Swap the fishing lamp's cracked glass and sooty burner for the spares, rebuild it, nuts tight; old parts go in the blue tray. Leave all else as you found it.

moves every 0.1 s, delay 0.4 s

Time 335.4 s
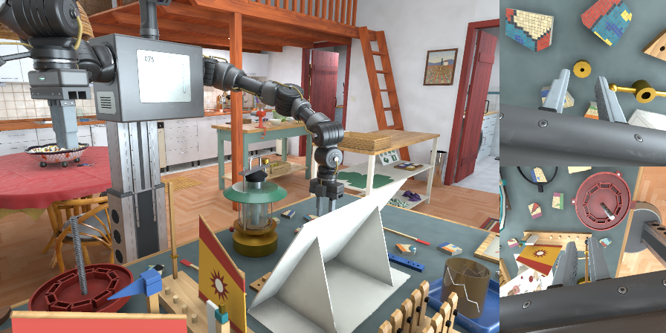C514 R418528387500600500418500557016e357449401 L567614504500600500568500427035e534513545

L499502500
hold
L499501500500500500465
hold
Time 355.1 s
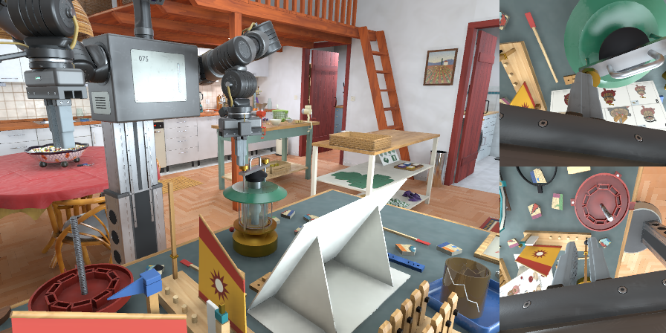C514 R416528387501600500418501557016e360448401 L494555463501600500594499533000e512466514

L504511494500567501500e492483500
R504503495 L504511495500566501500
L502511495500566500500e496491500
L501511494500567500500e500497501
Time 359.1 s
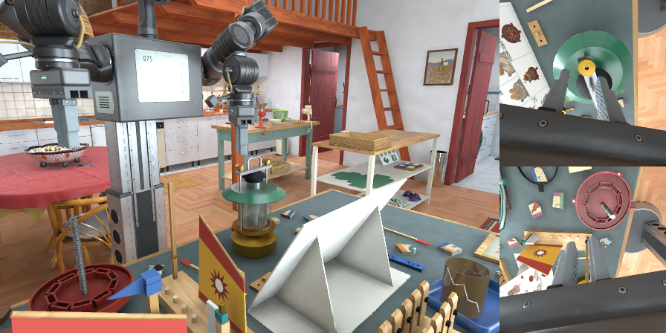C514 R419528387500600500418500557016e359448401 L494546462500600500465500594035e505451514

L499502497500436500500e518501514
L500501499500436500500e516496514
L500502500500437500500e516498513
L500502499500436500500e515496513
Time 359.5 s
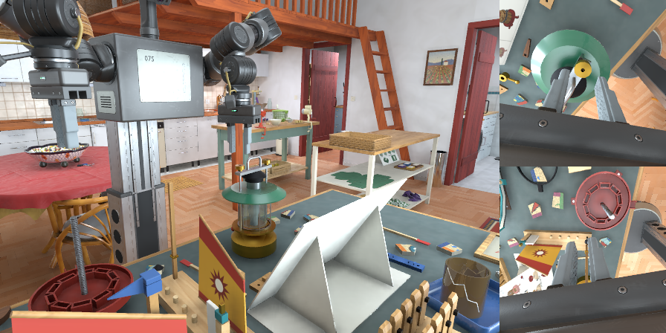C514 R418528387500600500418500557016e357449401 L493546463500600500407500536035e507457513

L500502499501436500500
L500502498501436500500e515499512
R501502497 L500503498500437500500e515499512
L501502498500437500500e514496512
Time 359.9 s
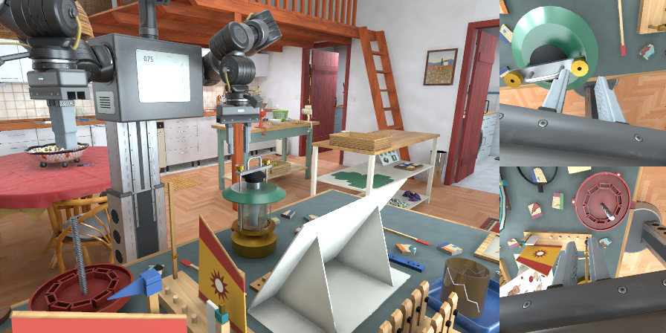C514 R418528387500600500418500557016e358449401 L492546463500600500411500454035e508457514

L500502499500437500500e514497512
L500501499500436500500e513497511
L500502499501436500500e512496511
L500502498501436500500
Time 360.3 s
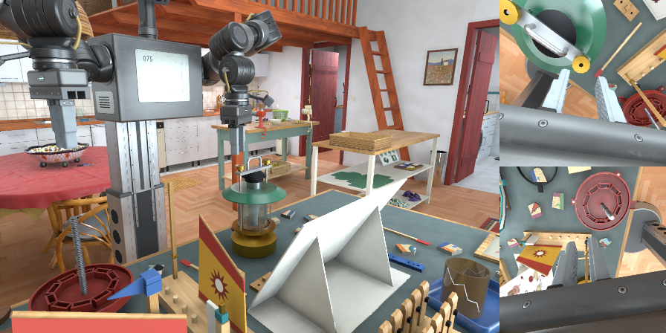C514 R418528387500600500418500557016e358449401 L492546463500600500475500403035e508458514

L500502498500437500500e513498511
L499502498500437500500e514498512
L500501499500441500500e512493512
L499502498500459500500
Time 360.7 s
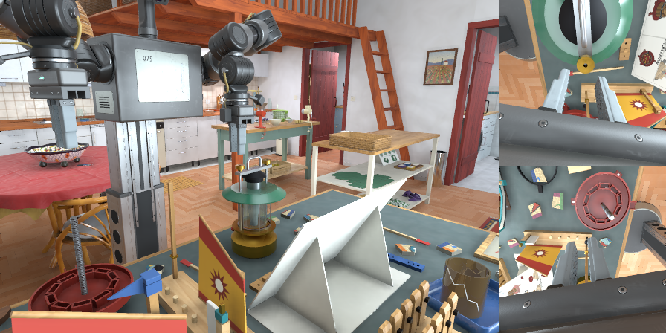C514 R418528387500600500418500557016e358449401 L491546464500600500565500424035e509458514

hold
hold
L500501497501500500500
hold
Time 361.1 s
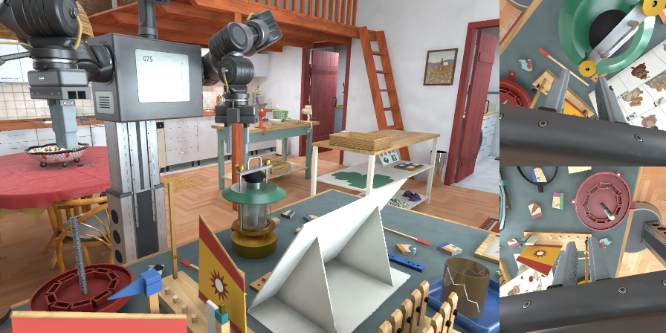C514 R418528387500600500418500557016e358449401 L491546464500600500599500485035e509457514

hold
hold
R509501502500498500500
R520500506500496500500
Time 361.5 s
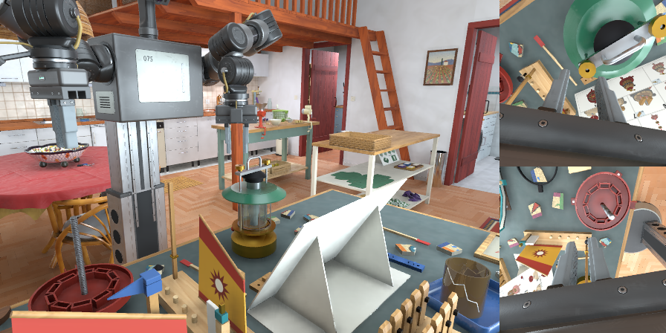C514 R418528387500600500418500557016e358449401 L491546464500600500600500501035e508457514

R534499511500494500500 L501502497
R543499514501493500500
R549498517501493500500
R551498518500493500500e553483511
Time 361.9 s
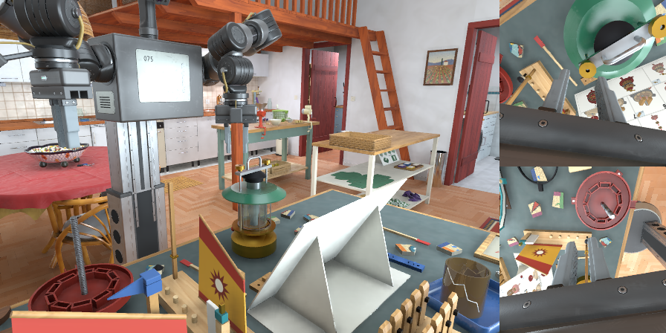C514 R419528388500600500417500555016e358449401 L491546464500600500600500501035e508457514

R551498518500492500500
R549498518500492500500
R549498518500492500500
R546498516500493500500
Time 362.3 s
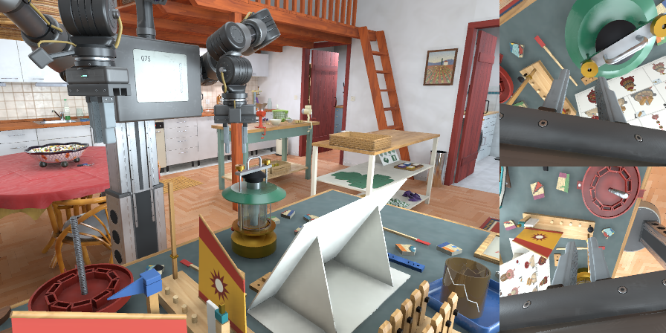C514 R434526394500600500412500548016e372446402 L490546463501600501600499501035e509457514

R538499512500494500500
R525499508501495499500
R510500502
hold
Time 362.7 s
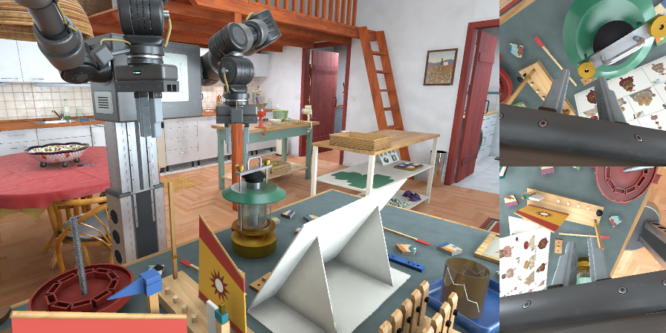C514 R454525401500600500408500538016e390443406 L492546464500600500600500501035e509457515

hold
R498501498500500500500 L499501497500500500500
R502501499
R504501500 L504502500
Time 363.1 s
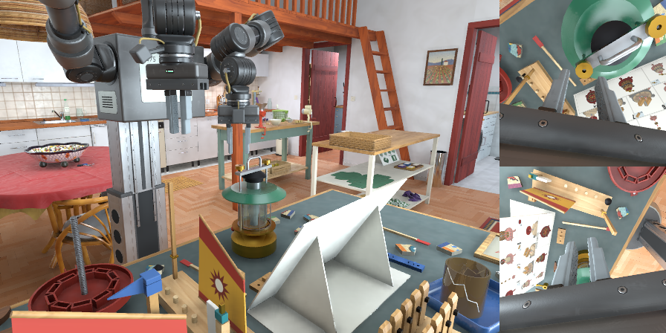C514 R464524405500600500406500533016e400442409 L492546464500600500600500501035e508457514

hold
L502502498
hold
hold
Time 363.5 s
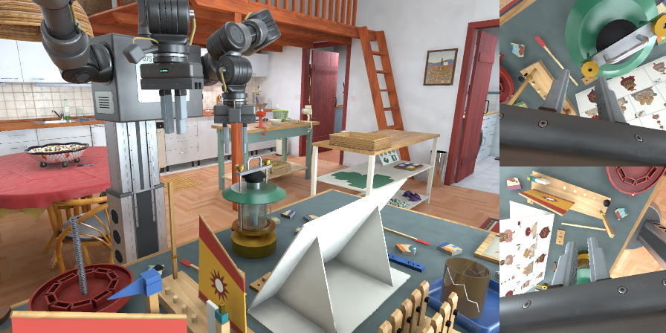C514 R462524404500600500406500533016e400442409 L490546463500600500600500501035e508457514

hold
R498501498
hold
hold
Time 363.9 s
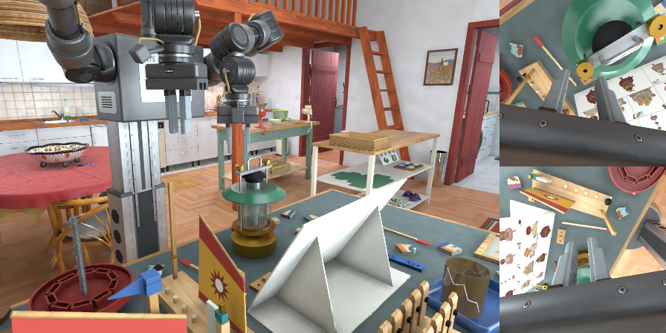C514 R464524405500600500406500533016e400442409 L491546464500600500600500501035e508457514

R501502499
R500502498
L500503497
L503506496
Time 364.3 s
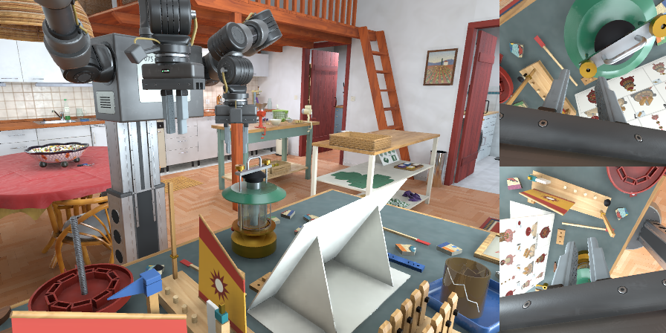C514 R463524405500600500406500533016e399442409 L491546464500600500600500501035e508457514

L506510496
L506514497
L504515498
L502514498
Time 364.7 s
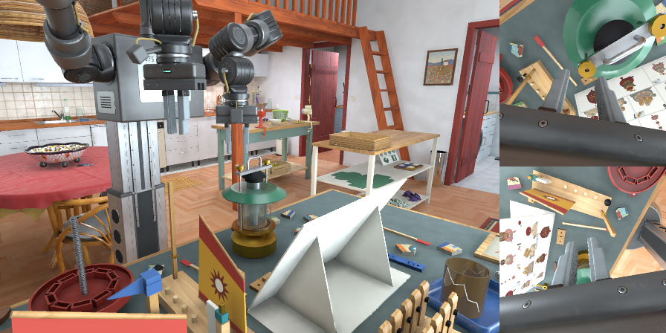C514 R463524404500600500406500533016e400442409 L491547464500600500600500501035e508457514

L500510498
hold
hold
hold
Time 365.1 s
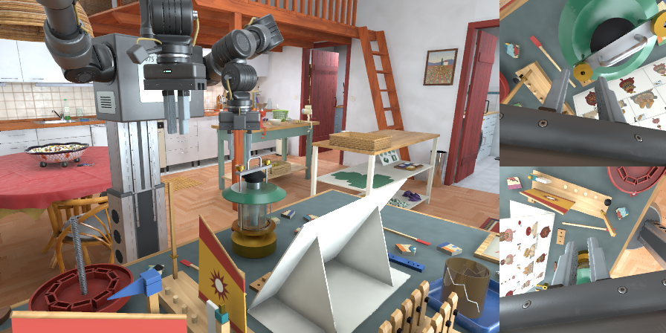C514 R464524405500600500406500533016e400442409 L493551463500600500600500501035e509460513

hold
hold
hold
L500501498
hold
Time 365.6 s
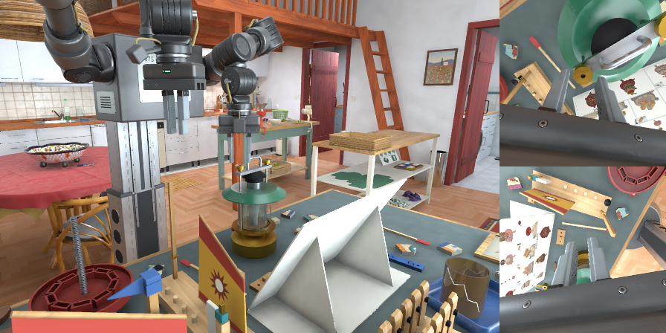C514 R463524404500600500406500533016e400442409 L493553463500600500600500501035e509462513

hold
L500507498
L500512498
L500514498
L500511498
hold
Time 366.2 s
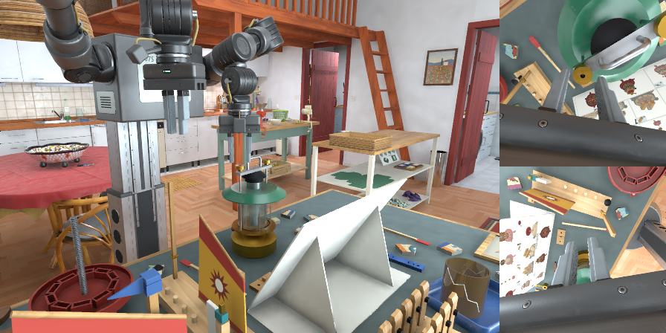C514 R463524404500600500406500533016e400442409 L493553463500600500600500501035e509462513

hold
hold
L500501498500500500495
hold
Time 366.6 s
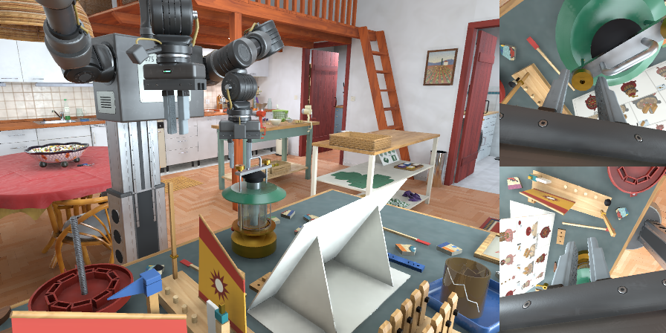C514 R463524404500600500406500533016e400442409 L493557463500600500600500501035e509465513

L500502497500500500495
L500502497500500500495
hold
L500501498500500500495
L500501498500500500495
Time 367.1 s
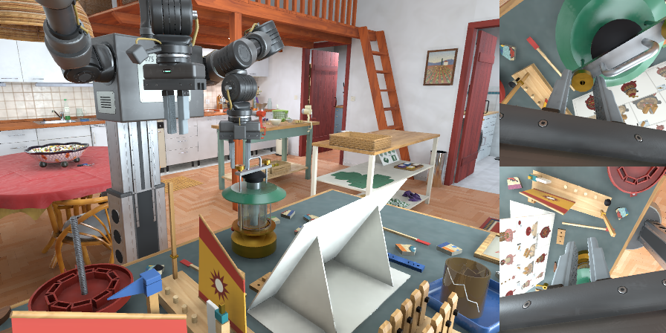C514 R463524405500600500406500533016e400442409 L493557463500600500600500501030e509465513

hold
L500501498500500500495
hold
L500501498500500500504
hold
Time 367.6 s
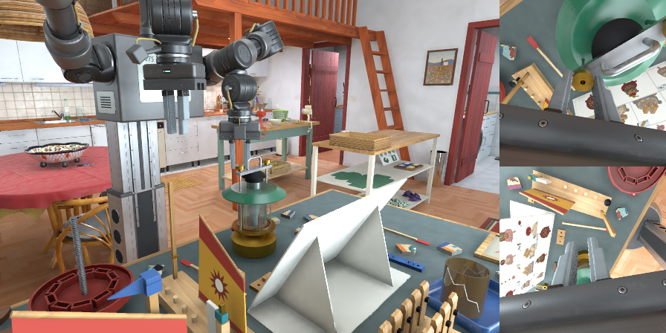C514 R463524404500600500406500533016e400442409 L493557463500600500600500501027e509465513

hold
L500501498500524500500e512489512
L500501498500548500500
L500501498500563500500
L500501498500564500500e506481511
L500501498500564500500
L500501498500565500500
L500501498500565499500e509488511
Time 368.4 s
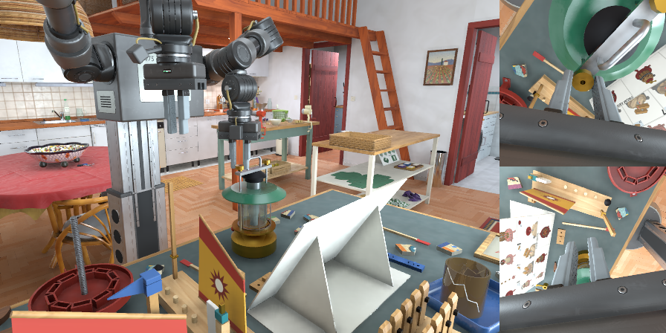C514 R463524405500600500406500533016e400442409 L493557463500600500593500463027e508463512

L501501498500565499500e512493511
L501501498500564500500e514495512
L501501498500564500500e515496512
L501501498500565500500e516498512
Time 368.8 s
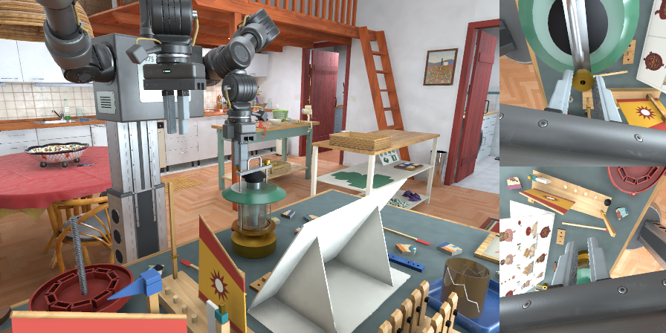C514 R463524405500600500406500533016e400442409 L493557463499600500534500406027e505457512

L500501498500565500500
L500501497500564500500e515496512
L500501497500564500500e516498512
L500501497500565500500e517498513
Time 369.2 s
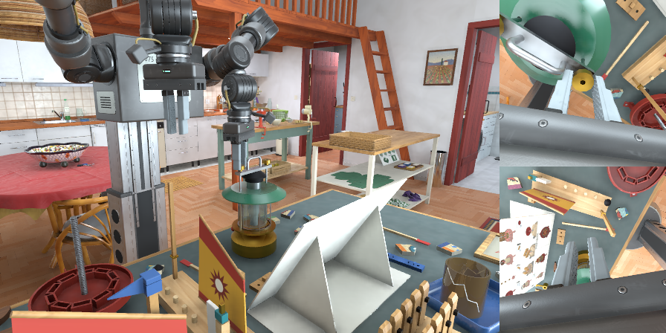C514 R463524405500600500406500533016e400442409 L493557463500600500442500419027e504456512

L500501497500565500500e516496513
L500501497500565500500e516496513
L500501497500565501500
L500501497500565501500e515494513
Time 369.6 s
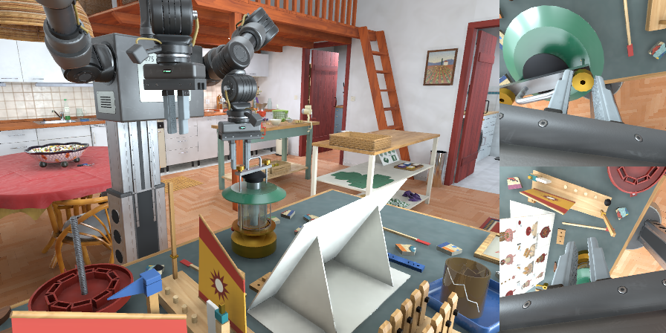C514 R463524405500600500406500533016e400442409 L493557464500600501402500480027e504456512

L500501497500565500500e517497513
L500501497500564500500e517498513
L499501498500561500500e517498513
L499501498500541500500
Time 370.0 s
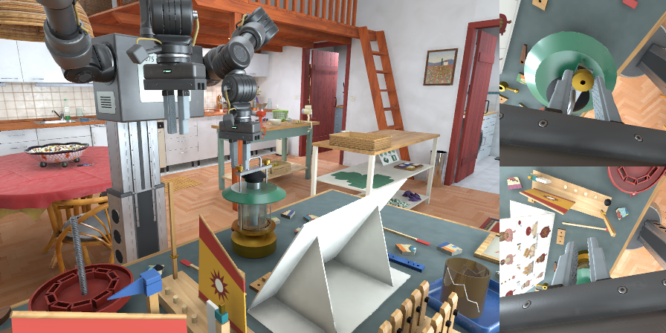C514 R463524405500600500406500533016e400442409 L493557464500600500421500561027e504456512

L499501498500519500500
hold
hold
hold
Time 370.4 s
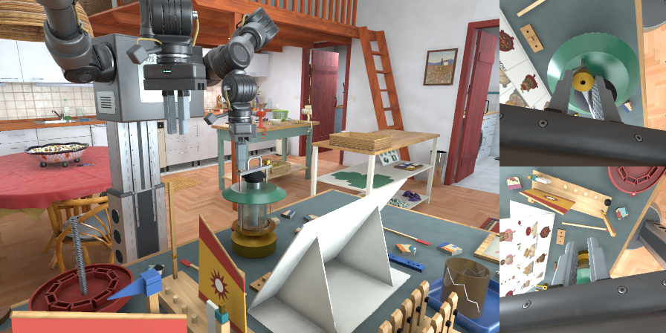C514 R463524405500600500406500533016e400442409 L493557463501600500490500600027e504456512

L499501498500499501510
L499501498500499501508
hold
hold
L501497498500487500500
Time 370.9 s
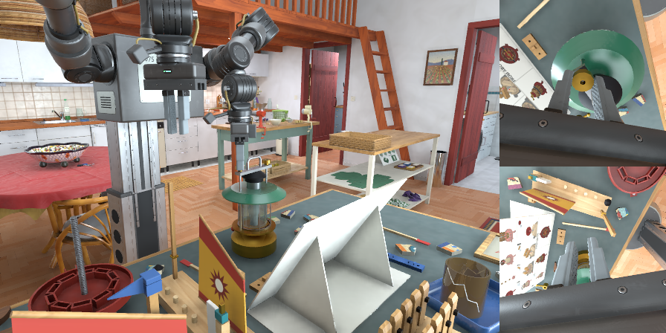C514 R463524404500600500406500533016e400442409 L493557463500600500499500600027e504456512

L501489498501464499500
L501483498501443499500
L500480498500434500500
L500485498500433500500
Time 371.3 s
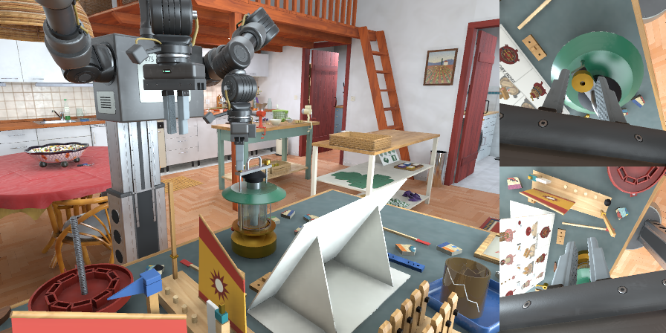C514 R463524405500600500406500533016e400442409 L493557463500600500497500600035e504456512

L500492498500435500500
L500499497501436500500
L500501497501437500500e518505512
L500501497501437499500e516500513
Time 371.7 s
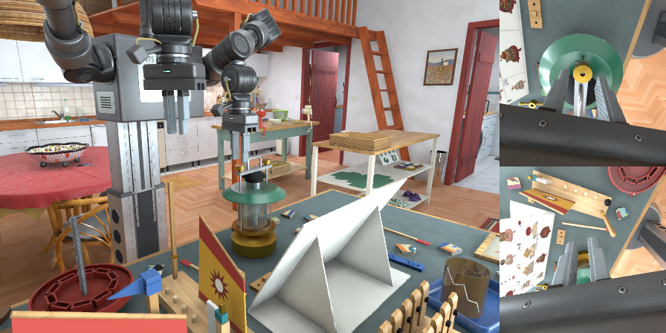C514 R463524404500600500406500533016e400442409 L493551463500600500432500573035e507457513

L500501498500437499500e515496513
L499502498500437500500e517499514
L500501498500437500500e517496515
L500501498500437500500e516498513
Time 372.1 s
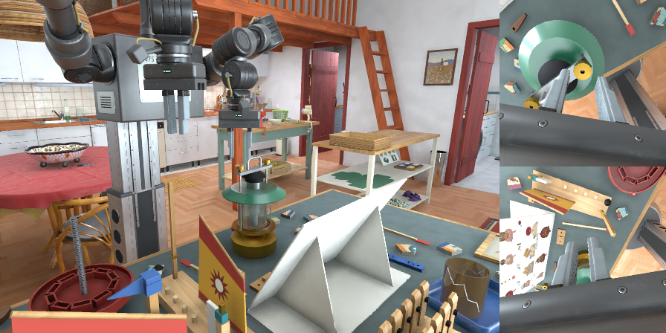C514 R463524404500600500406500533016e400442409 L493549463500600500400500497035e509460514

L500501498501437500500e516497514
L500502498501437500500e516500513
L500502498500436500500e516500513
L500501497500437499500e515497513
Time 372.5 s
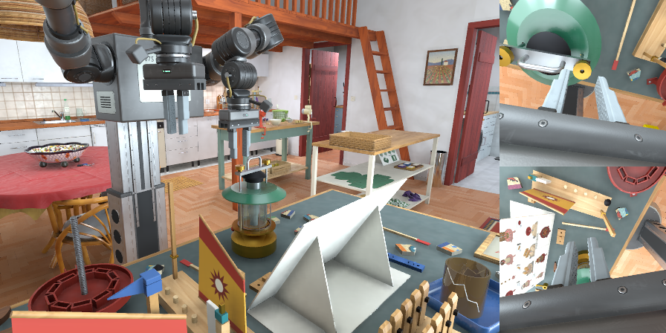C514 R463524405500600500406500533016e400442409 L493549463500600500435500424035e509460514

L500501498500436500500e516498513
L499505498501436500500e516501512
L500514498500434500500e519510512
L500521498500434500500e518514510
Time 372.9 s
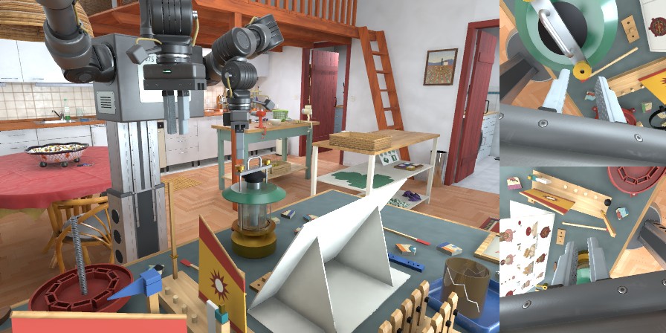C514 R463524404500600500406500533016e400442409 L493549463500600500513500401035e509460514

L501523498500433500500e520518511
L500518498500446500495e518513511
L500510498500470500500e518509512
L499504498500490500495e516503512
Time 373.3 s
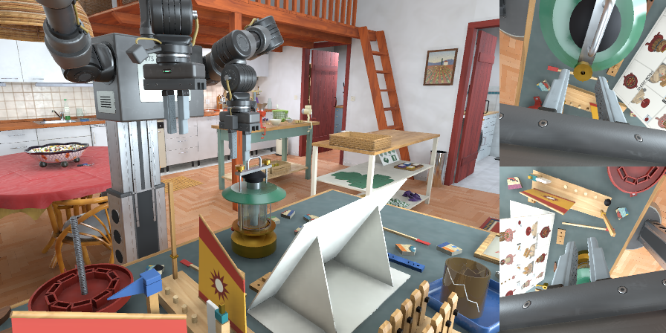C514 R463524405500600500406500533016e400442409 L493552463500600500583500445035e509461513

hold
L500501498
hold
L501501498501500500495
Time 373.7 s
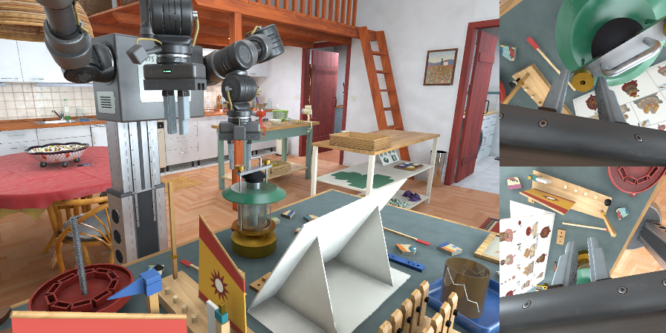C514 R463524404500600500406500533016e400442409 L493558463500600500600500501035e510467513

hold
L500501498500500500495
hold
L500501498500513500495
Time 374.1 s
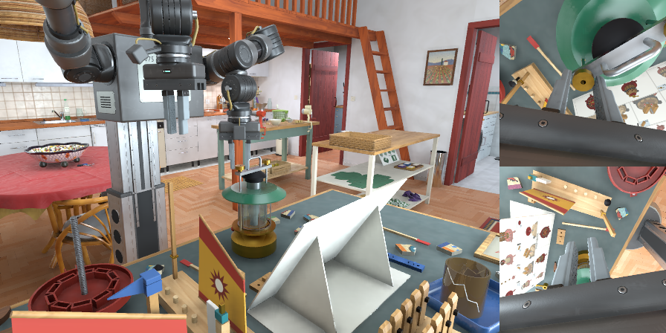C514 R463524404500600500406500533016e400442409 L493557463500600500600500502027e510468513

L500501498500535500500
L500501498500555500504e509484511
L500501498500563500500
L500501498500564500500
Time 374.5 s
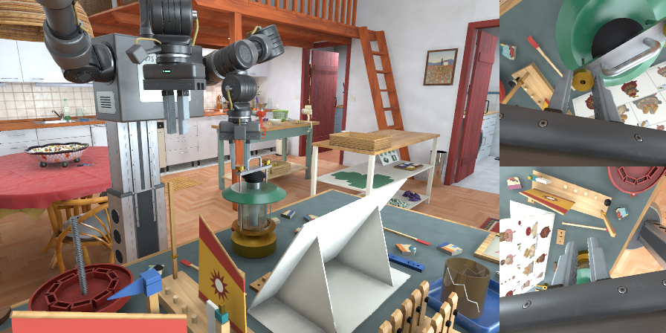C514 R463524404500600500406500533016e400442409 L493557463500600500600500501027e510468513

L500501498500564500500
L501501498500565500500e505480510
L501501498500565499500
L501501497500565499500
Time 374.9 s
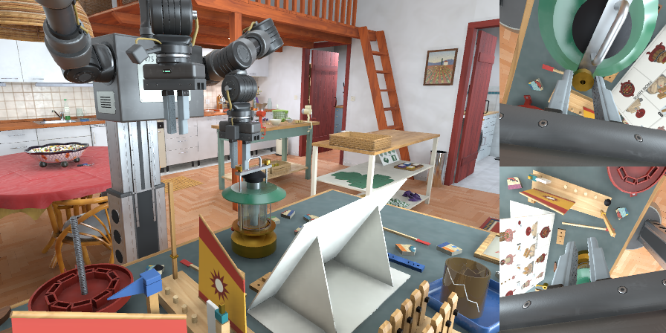C514 R463524405500600500406500533016e400442409 L493557463500600500577500436027e509464512

L501501497500564499500e510490511
L501501497500565500500e515496512
L501501497500565500500e517498513
L501501497500565500500e516498512
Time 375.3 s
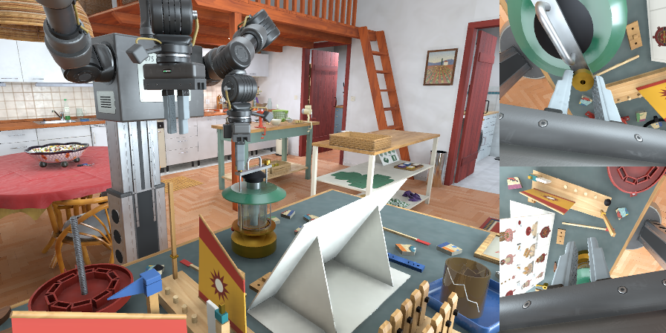C514 R463524405500600500406500533016e400442409 L493557463500600500502500400027e505458512

L501501497500565500500e515497512
L500501496500564500500e515496512
L500501496499564500500e514494512
L500501496499565500500e515496512
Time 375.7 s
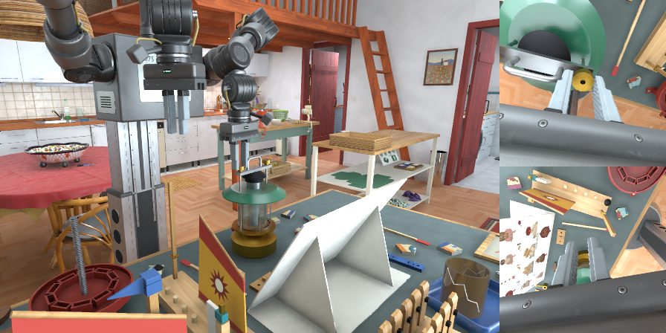C514 R463524405500600500406500533016e400442409 L493557464500600501426500433027e504457512

L500501496500565501500e517497513
L500501496500565501500e516497512
L500501496500564500500e515496512
L499501496500564500500e515497512
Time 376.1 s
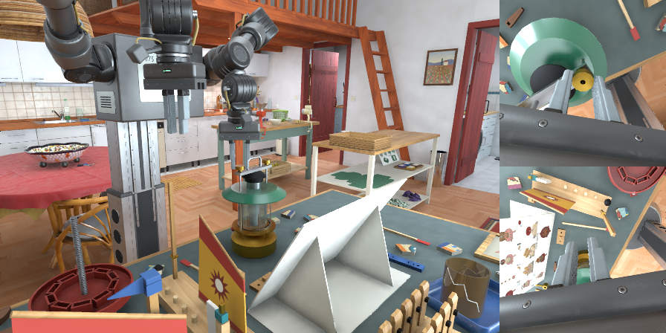C514 R463524405500600500406500533016e400442409 L493558464500600500401500512027e504456511

L499501497500565500500e515496512
L499501497500552501500
L499501497500529501500
L499501497500510500500
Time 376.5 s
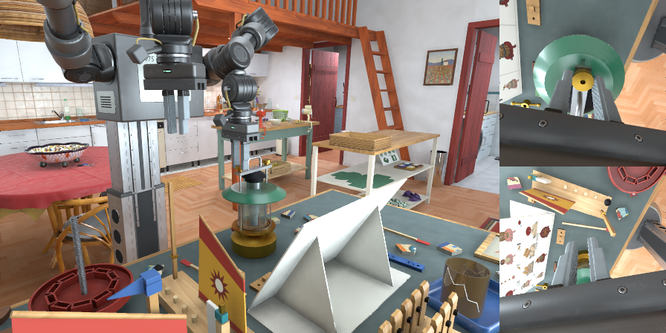C514 R463524405500600500406500533016e400442409 L493558464500600500444500583027e504456511

hold
hold
L499501497500499500510
L499501497500499500508
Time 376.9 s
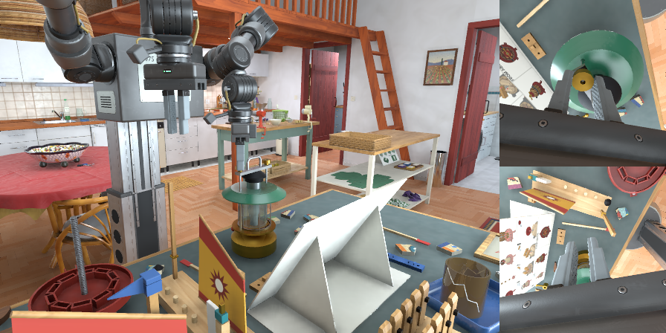C514 R463524405500600500406500533016e400442409 L493558463500600500498500600027e503456511

hold
L500502498500500500500
L500500498500496500500
L501493499500475500500
